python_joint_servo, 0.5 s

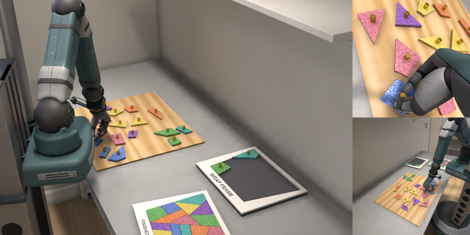R joints -74 34 133 -7 23, 143 383 24, -30 -18 -94, 55 77 -32, 8, tips 18 19 125, 19 43 117, 5 40 64. Torso joints 628. Base. Camera 302 -1335 985, 8 88 -46, 99 -11 -4
arm.servo_j([-1.289, 0.597, 2.320, -0.115, 0.397])
arm.gripper.move(0.008)
arm.move_thumb(0.018, 0.019, 0.125)
arm.move_index(0.019, 0.043, 0.117)
arm.move_middle(0.005, 0.040, 0.064)
torso.move(0.628)
base.move(0.000, 0.000, 0.000)

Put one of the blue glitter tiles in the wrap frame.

arm.gripper.move(0.000)
arm.move_thumb(0.021, 0.025, 0.125)
arm.move_index(0.019, 0.041, 0.116)
